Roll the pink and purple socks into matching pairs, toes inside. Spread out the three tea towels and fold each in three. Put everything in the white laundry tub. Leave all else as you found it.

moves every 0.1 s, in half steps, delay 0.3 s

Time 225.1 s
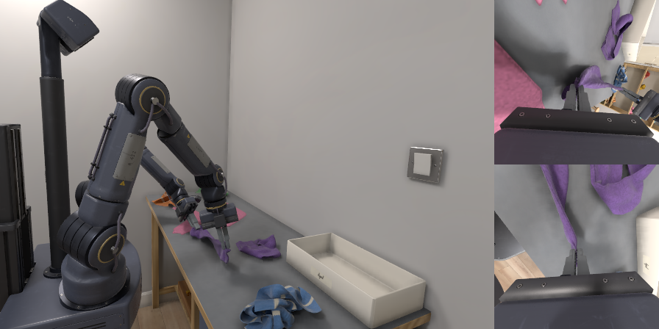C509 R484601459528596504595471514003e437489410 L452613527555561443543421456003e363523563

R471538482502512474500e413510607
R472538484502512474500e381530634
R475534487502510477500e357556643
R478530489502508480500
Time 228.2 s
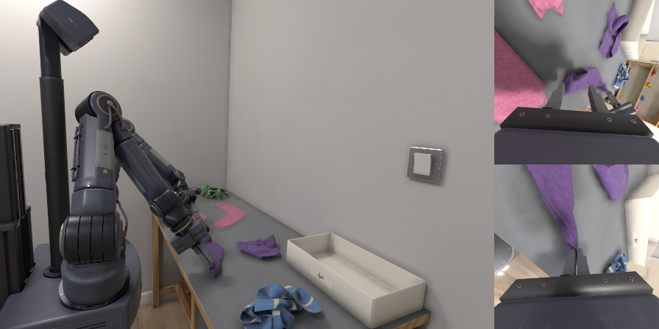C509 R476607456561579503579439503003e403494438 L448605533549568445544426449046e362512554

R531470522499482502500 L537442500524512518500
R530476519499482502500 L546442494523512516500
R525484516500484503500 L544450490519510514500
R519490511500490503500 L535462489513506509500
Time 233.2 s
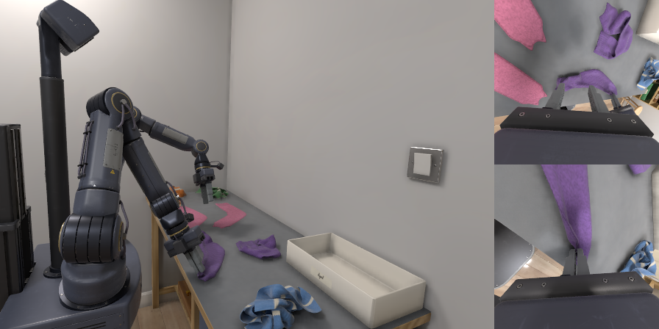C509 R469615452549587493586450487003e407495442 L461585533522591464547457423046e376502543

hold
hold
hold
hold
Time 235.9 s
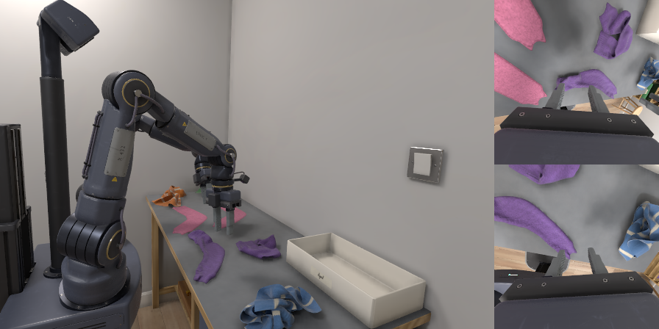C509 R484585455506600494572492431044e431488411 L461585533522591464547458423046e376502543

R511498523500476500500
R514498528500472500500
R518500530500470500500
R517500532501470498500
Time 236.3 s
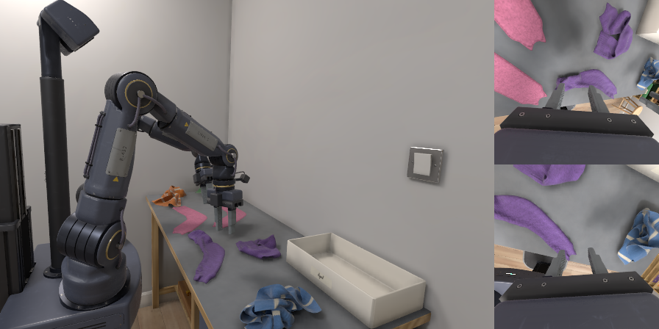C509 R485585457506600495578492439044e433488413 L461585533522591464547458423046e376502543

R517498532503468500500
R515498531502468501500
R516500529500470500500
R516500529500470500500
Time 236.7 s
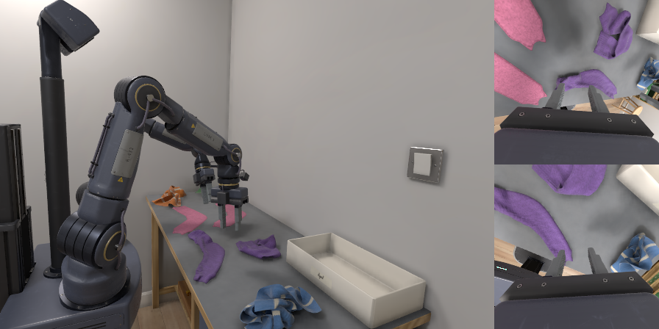C509 R489585465508600496590491458044e436490418 L461585533522591464547458423046e376502543

R515498531500468500500
R515498531500468500500
R515498531501468498500
R516500529502470501500
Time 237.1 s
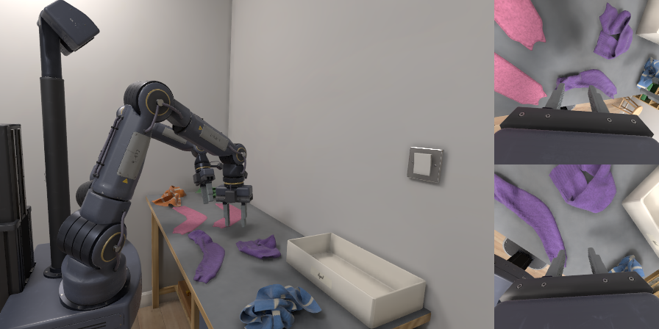C509 R493585471508600498598492480044e441492422 L461585533522591464547458423046e376502543

R516498529502470501500
R516498529500470500500
R513498529501468498500
R514500528500468500500
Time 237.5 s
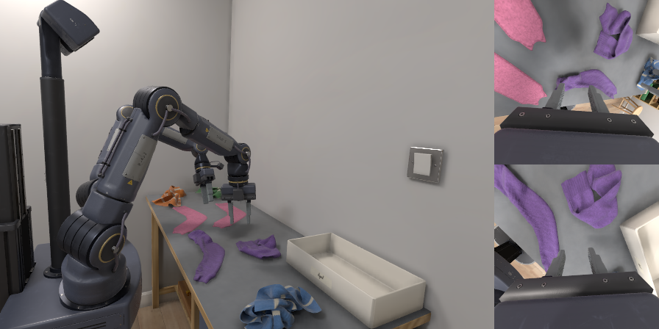C509 R496585478507600500600493504044e445495425 L461585533522591464547458423046e376502543

R514500528500470500500
R514500528502470501500e515516521
R514498528503470500500
R514498528500470500500
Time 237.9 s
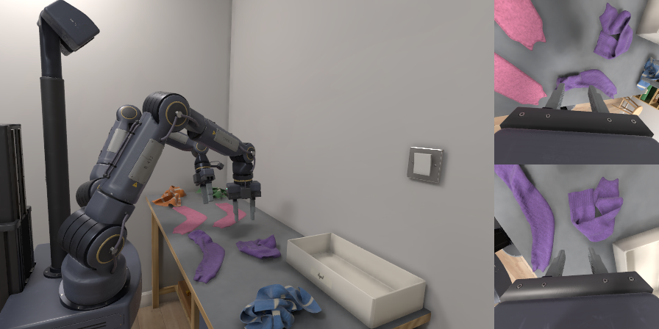C509 R500585485507600502596493528044e449498429 L461585533522591464547458423046e376502543

R513498527500470500500
R513500527500470497500
R513502527498470496500
R514506528497468498500
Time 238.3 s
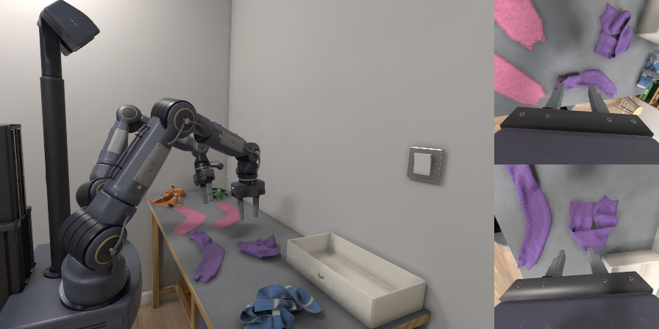C509 R504585493506600504585493552044e453502433 L461585533522591464547458423046e376502543

R514508525497470498500
R514510525498470496500
R513512527498470496500
R514516528498470496500
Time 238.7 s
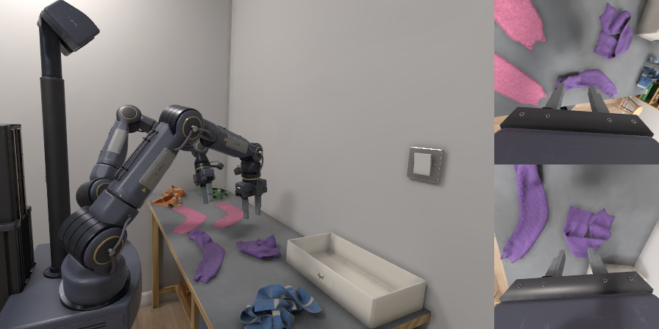C509 R507587499507600503571493570044e456506438 L461585533522591464547458423046e376502543

R516518526498470496500
R514520525498468496500
R512520524495468496500
R512522524495470496500
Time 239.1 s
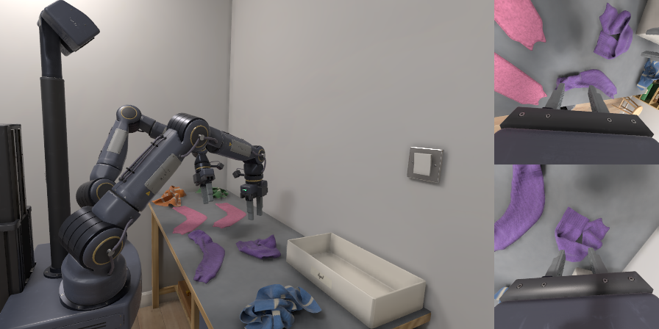C509 R510589504509600502555493583044e460512442 L461585533522591464547458423046e376502543

R514524525498470496500
R514526525498470496500
R512528524498470496500
R512530524498470496500
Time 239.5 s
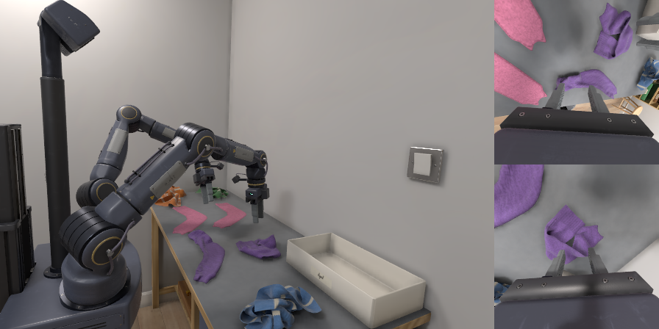C509 R513595510511599501534495594044e463519448 L461585533522591464547458423046e376502543

R512528524498470496500
R511528525497470498500
R512530524497470498500
R512528521498472496500
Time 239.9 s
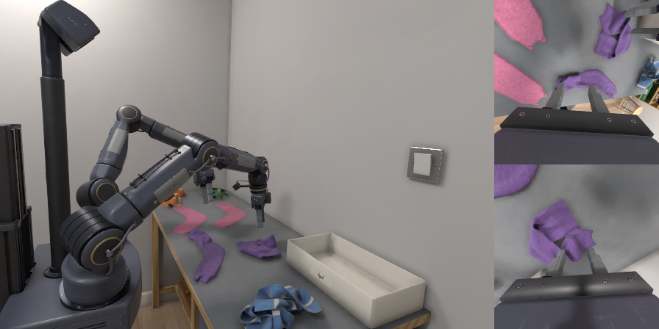C509 R516601516513599502511497599044e465526452 L461585533522591464547458423046e376502543

R510524520500474497500
R507518515500480497500
R506512509500488497500
R502504504500494500500
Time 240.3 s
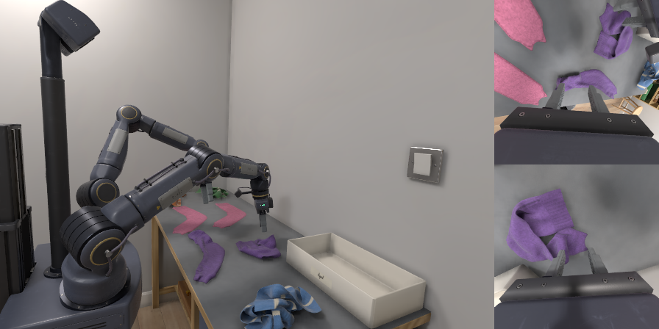C509 R519608522514599503486499599044e467535457 L461585533522591464547457423046e376502543

R498500499500498500500
hold
hold
R501514498
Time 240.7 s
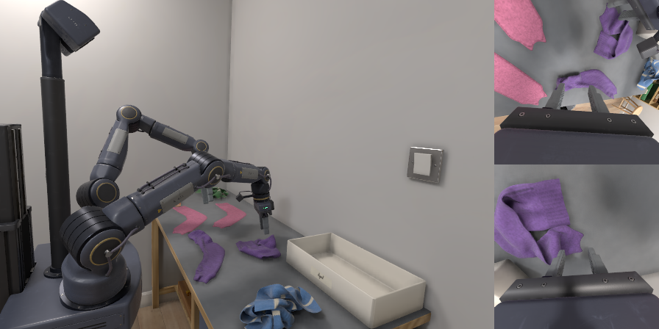C509 R520610524515599503480500598044e468537458 L461585533522591464547457423046e376502543

R502530497
R502536497
R502532497
R501520498
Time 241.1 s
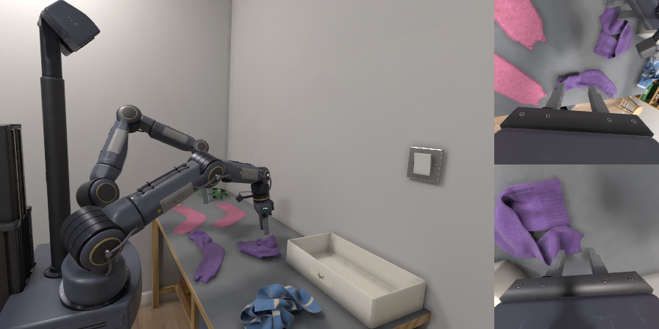C509 R520613524515599503480500598044e468539458 L461585533522591464547457423046e376502543

R500506497
hold
hold
hold
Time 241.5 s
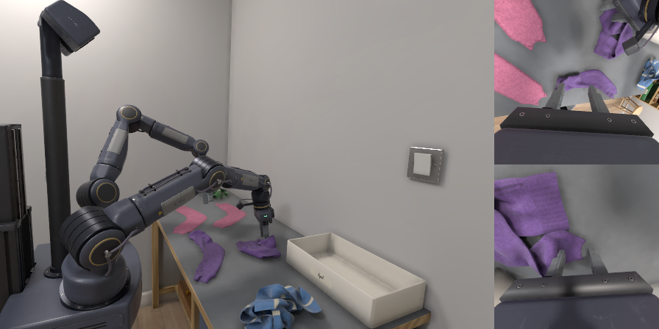C509 R521618524515599503480500598044e469541459 L461585533522591464547457423046e376502543

R500500497
R500502497
R500504497
R500504497
hold
R500502497
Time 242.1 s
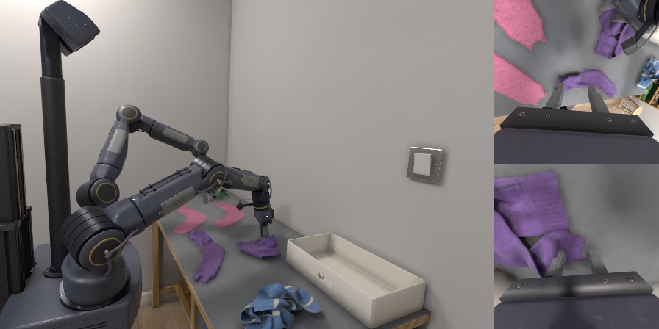C509 R521619524515599503480500598044e469541459 L461585533522591464547457423046e376502543

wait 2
R500502497501500498460
R500502497501500498460
R500502497500500500460
hold
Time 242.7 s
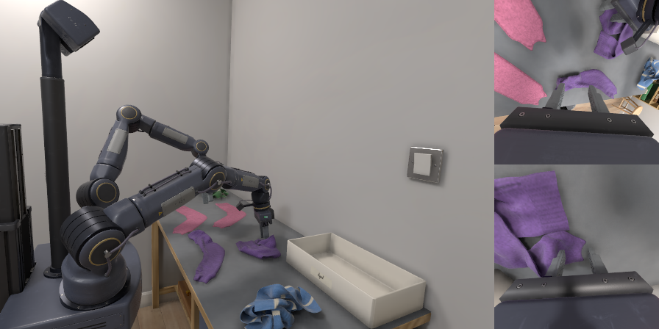C509 R521619524515599503480500598044e469541459 L461585533522591464547457423046e376502543

R500502497500500500460
hold
hold
R498504499
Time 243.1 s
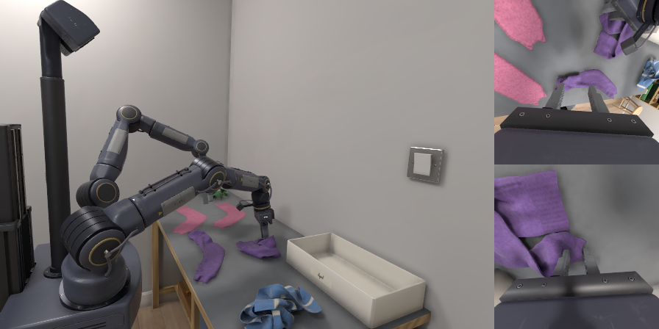C509 R521619523515599503480500598012e469541459 L461585533522591464547457423046e376502543

hold
hold
hold
hold
hold
R498506499
hold
R498504499
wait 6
R500490500501504498500
R500474500502510497500
R504448498504516495500
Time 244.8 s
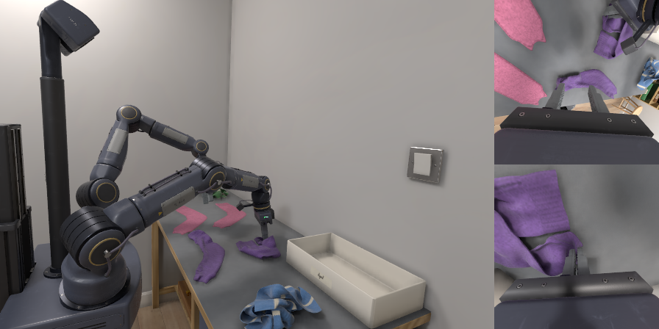C509 R521619523515599503480500598003e469541459 L461585533522591464547457423046e376502543

R506432495502522494500
R507434493504528495500
R506446492507530497500
R507454487509530501500
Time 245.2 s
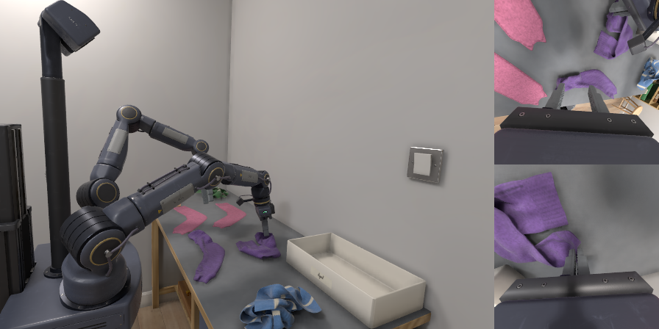C509 R522610523519598502492499600003e467537459 L461585533522591464547457423046e376502543

R508458486510532503500
R510462483510532503500 L501500498502500501500
R511462481510532503500
R512466477510532503500 L501498498
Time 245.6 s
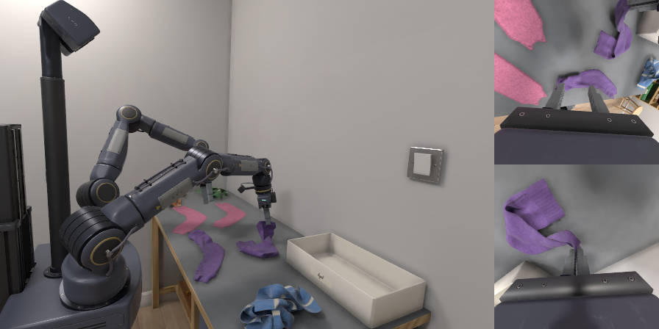C509 R524599522520598504515493599003e466532456 L461585533522591464547457423046e376502543

R513470475510532503500
R514472473510532503500 L503498500
R513474472510532503500
R514474471510532503500 L503498500502500501500
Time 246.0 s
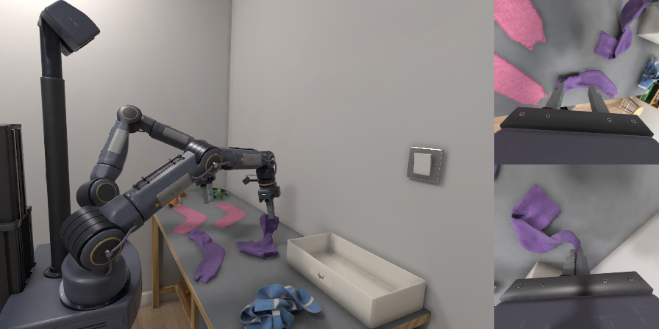C509 R527592517519598507538486591003e467527452 L462585533522591464547458422046e376502543

R514476473510530503500 L503498500
R516480472510532503500
R513484472510532503500 L502500501
R513486472510532503500
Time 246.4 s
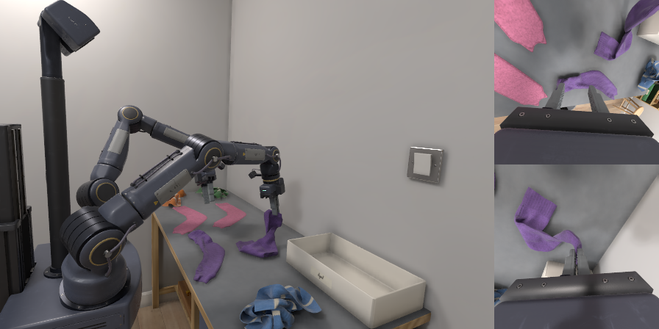C509 R530587512519598510559481578003e467523447 L463585533522591465547459422046e377503544

R512486474510530503500 L503498500502500501500
R510490475509532501500 L504498501
R508492476508532503500 L506500499503498502500
R506494475504532505500 L506500499
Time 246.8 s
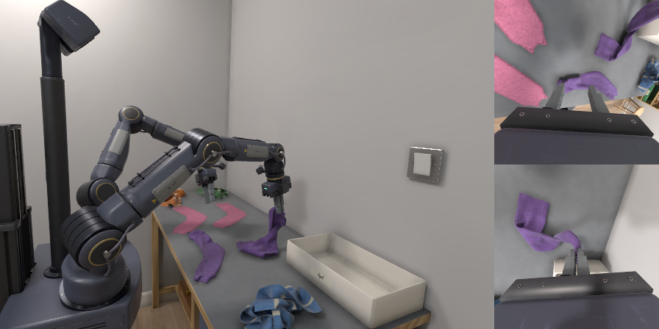C509 R534583505520597513578476558003e467519442 L463585534521591465547460422046e378503544

R504494474504532505500 L507500497504500501500
R502494474504532505500 L510502497506500502500
R499494470503534507500 L512502494505500504500
R498494469503534507500 L512504494505500504500
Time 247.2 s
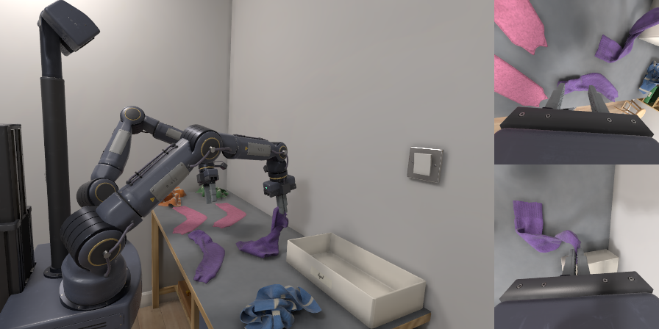C509 R535583501520597512589477539003e467517440 L465585534520592468549462421046e380503544

R497494470504532505500 L515504493505500504500
R494494471504532505500 L516504492
R492496470503532507500 L516504492504500501500
R492496470503534507500 L516506492506500502500
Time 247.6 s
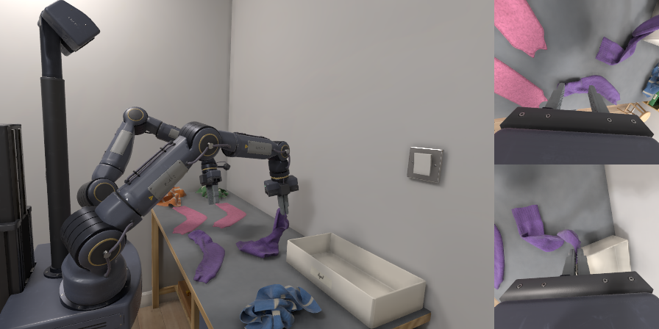C509 R535582495518598510597480515003e466514438 L468586533518594471550466420046e384504544

R492496470503534507500 L519506491506500502500
R492496470502532504500 L519506491505500504500
R489498470502532504500 L517506490505500504500
R491496471504532505500 L517506490503500502500
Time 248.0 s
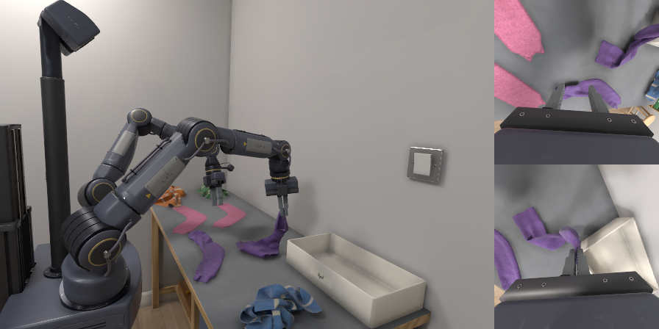C509 R534581489516598507598485490003e464511435 L472588532516595474550470419046e388505544

R493498473503532507500 L517506490504500501500
R493500473504532508500 L517506490506500502500
R493500473504534508500 L518508488505500504500
R493500473506532509500 L517510490505500504500
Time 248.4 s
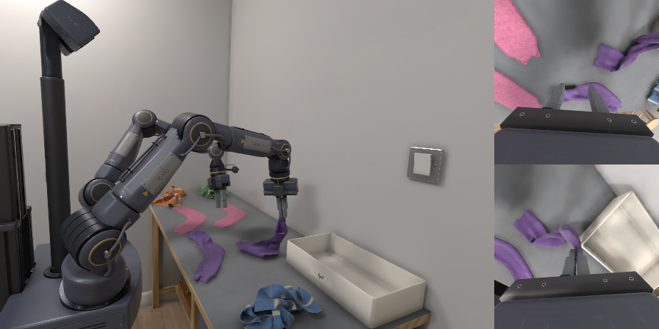C509 R532581483514599506593489466003e462509433 L476590530514596477551473418046e393507543

R492502474506532509500 L519510491506500502500
R492504474506532509500 L521510488506500502500
R492506474506532509500e498496496 L519512487505498504500
R492508474506532509500 L519514487505498504500
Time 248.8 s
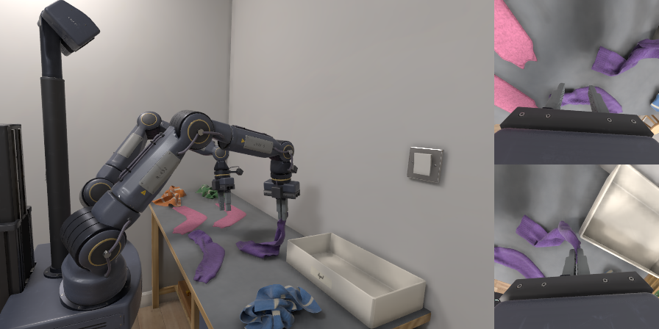C509 R531581477509599507583497444003e462507430 L480592528512598481551478417046e399508542

R490508476506530509500 L521514488504500501500
R490510476506530509500 L522516486504500501500
R490512476506532509500 L522516486505500504500
R490514476506532509500 L522518486505500504500
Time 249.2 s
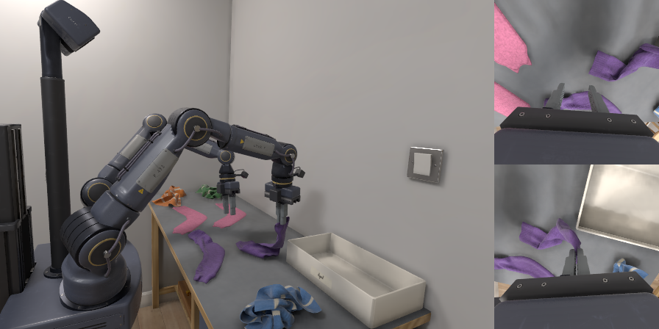C509 R529583472504599510567505426003e461505427 L485595525510598485552482417046e406511540

R490512476506532509500 L523518485506500502500
R490514476506532509500 L523520485506498502500
R489516477506530509500 L522520484505498504500
R489514477506528509500 L522518484505500504500
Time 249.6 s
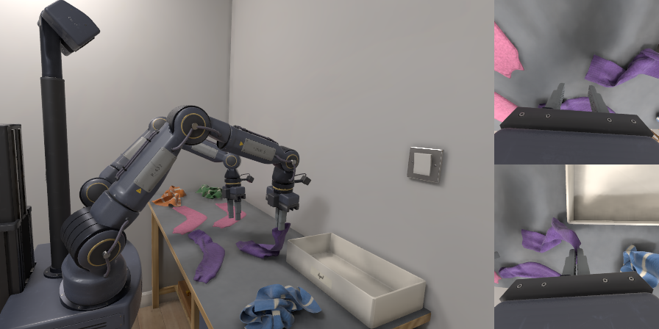C509 R527586467500599514547512412003e461504424 L490599522507599488553486416046e413514538

R491512481506526509500 L521516485
R493510485503522507500 L515512489503500500500
R494506491502514504500 L509508494
L505502496502500501500
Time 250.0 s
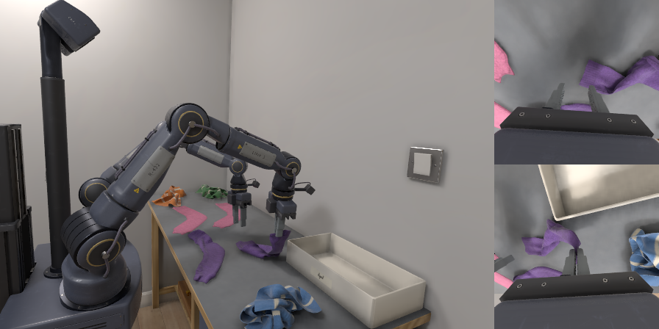C509 R525590462496598518526519405003e461503421 L496604519505600492553490416046e420517534

R497500498500502500500
L498500499
hold
hold
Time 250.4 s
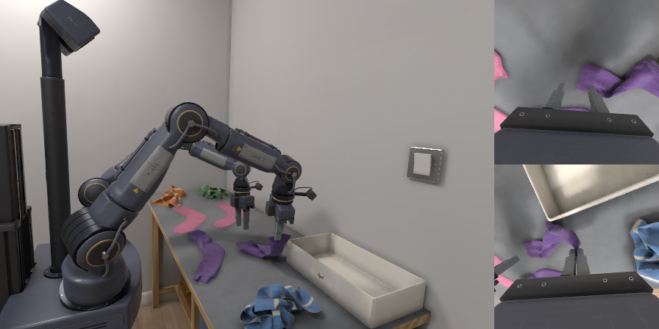C509 R525591461496598519519520404003e461503421 L497605518504600493553492416046e422519533

hold
hold
R497498500
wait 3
L507514487504500501500e515514496
L512528477508500503500
R500498500 L512536477508500503500
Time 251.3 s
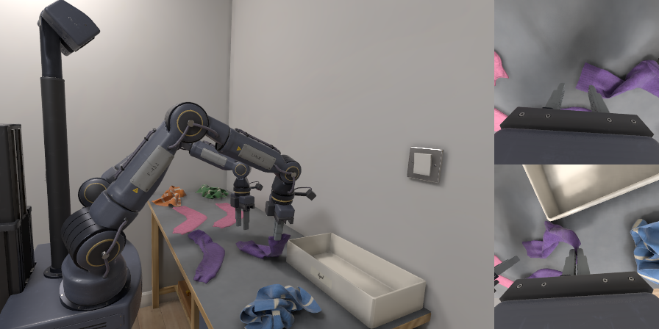C509 R525591461496598519519520404003e461503421 L497605518504600493553492416046e422519533

L509538484508500503500
L505542489505500504500
L503540492503500502500
L501524496
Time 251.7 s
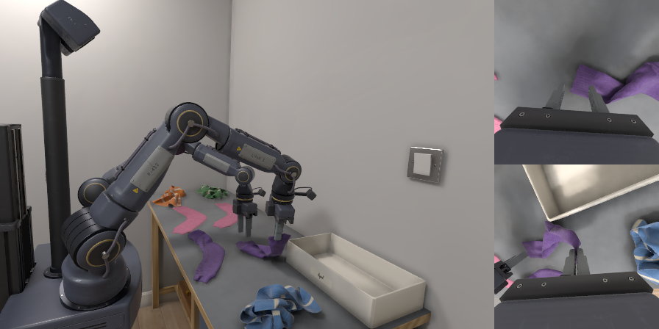C509 R525591461496598519519520404003e461503421 L500613514502600498554498416046e428523530

L498506499
hold
hold
hold
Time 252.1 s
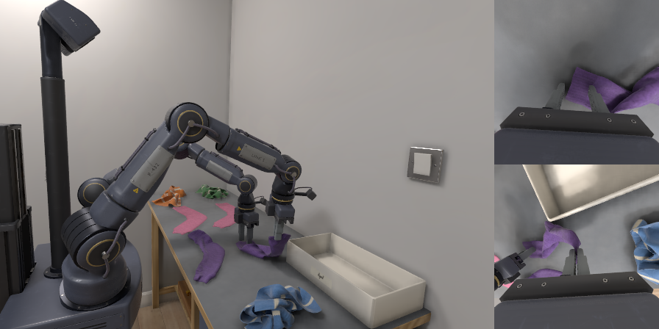C509 R525591461496598519519520404003e461503421 L500618513500600500554500416046e431526528

L498502499
L498504499
L498504499
L498504499
hold
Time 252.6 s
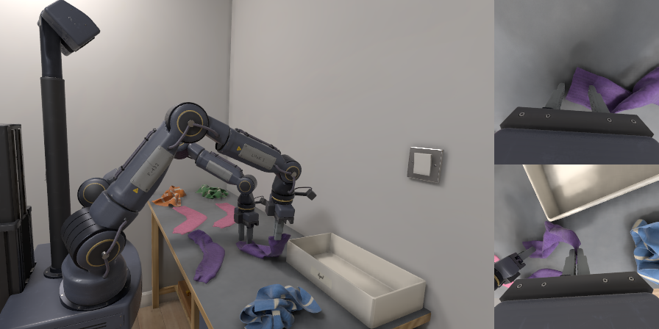C509 R525591461496598519519520404003e461503421 L500619513500600500554500416046e431526528

hold
L497502500500500500460
L497502500500500500460
L498500499502500501460
L497500500502500501461
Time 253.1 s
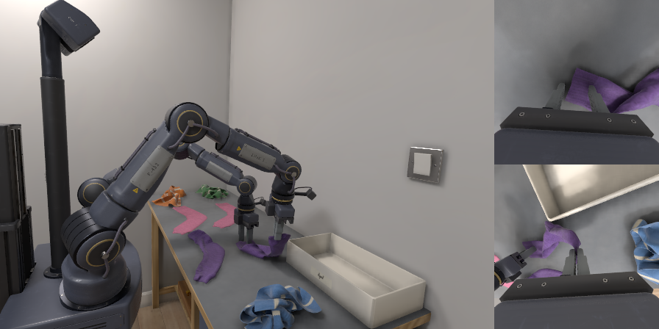C509 R525591461496598519519520404003e461503421 L500620513501600500554499416046e431526528

L496502502
L498504503
hold
hold
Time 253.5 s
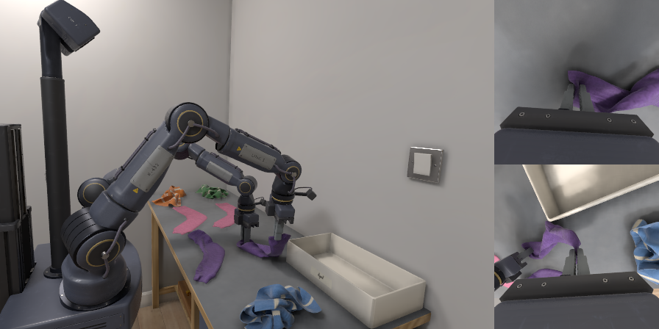C509 R525591461496598519519520404003e461503421 L501619513501600500554500416004e431526528

hold
L497506500
hold
L496504502
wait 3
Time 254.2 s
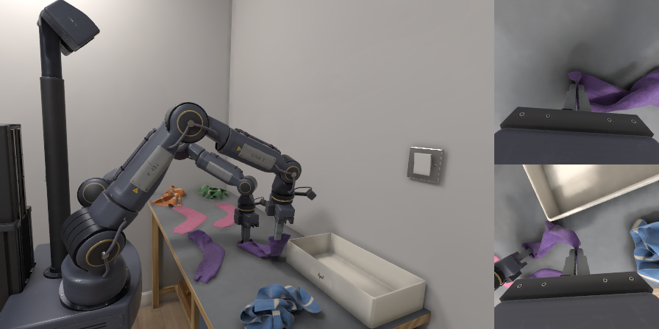C509 R525591461496598519519520404003e461503421 L501619513501600500554500416003e431526528

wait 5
R494494498501502498500 L496494505500500500500
R488488496503506500500 L495482506498498499500
R479480492503510500500 L493462507495498496500
R474476488503512500500 L490446510494498495500
R469474488504514501500 L487436515494496495500
R467478491504514501500 L483438517492496497500
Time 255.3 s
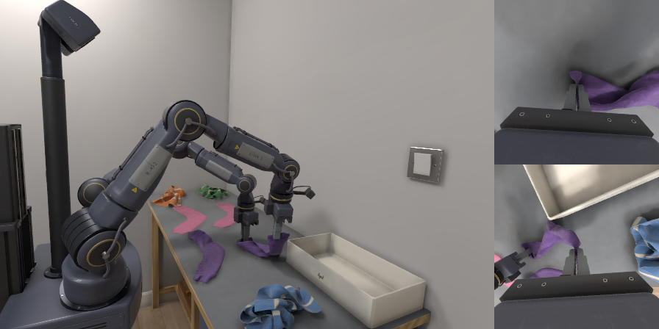C509 R523589461497598521516521404003e458501419 L500616514502600498554498416003e429524529

R465482490504514501500 L481440523491496496500
R465488490502514501500 L478444524490496493500
R464492491502514501500 L472446524490496493500
R464494496502512501500 L470450525492496494500
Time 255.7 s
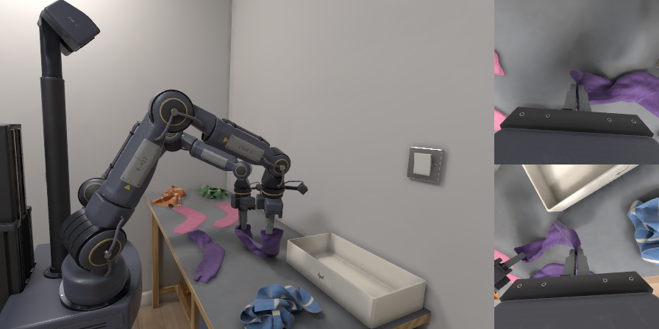C509 R516584458499597524506524403003e451496413 L497603518505600493556491418003e421517533

R464494499503512500500 L463452527492494494500
R460496501500512500500 L459454530490494493500
R460496503500510500500 L456460530490496493500
R468496504500508500500 L458468527492496494500
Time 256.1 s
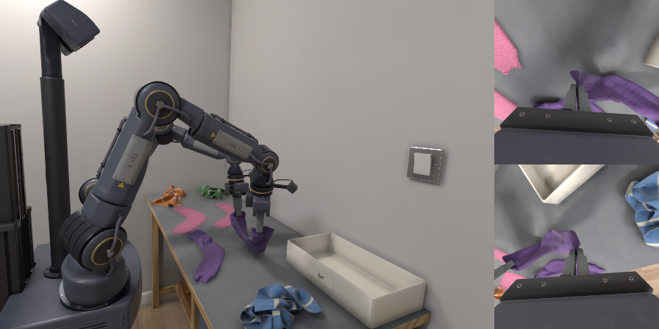C509 R509583457501597526496526403003e445492409 L490591524511599486559483421003e409511537

R473498503502508501500 L466476523495496496500
R482498502 L478484514497498498500
R490500500500502500500 L488492506
hold
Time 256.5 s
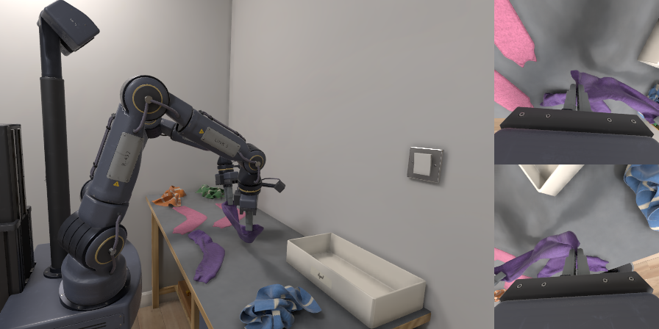C509 R501582458503597526490526404003e440490406 L482584530515597481560476424003e397506540

hold
hold
hold
hold
R498498499501502498500
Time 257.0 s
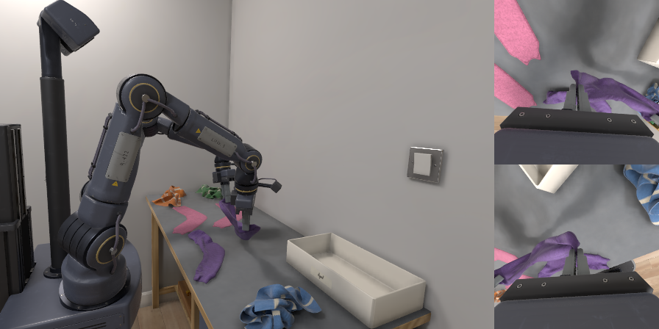C509 R500583458503597526489526404003e440490405 L481583531516597481560475424003e396506540

hold
L498500499498500499500
R498506499 L498506499
R500516497503500500500 L498514499497500498500e501510513
R500528497506500499500 L498524499495498496500
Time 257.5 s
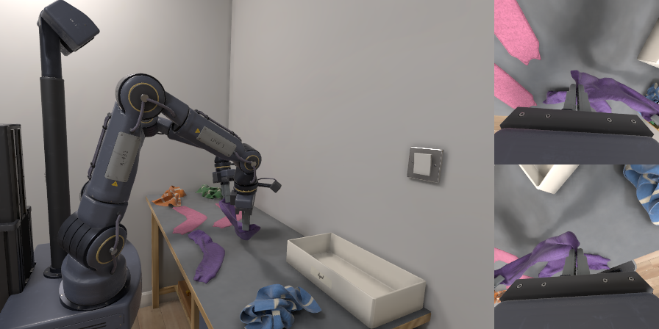C509 R500583458504596526489526404003e439490405 L481583531516597480560475424003e396506540

R497538498508500499500 L497536498494498495500
R497542498510502500500 L495538496492500494500
R492540497508502499500 L494538495492500494500
R484536495507500497500 L485534494494500495500
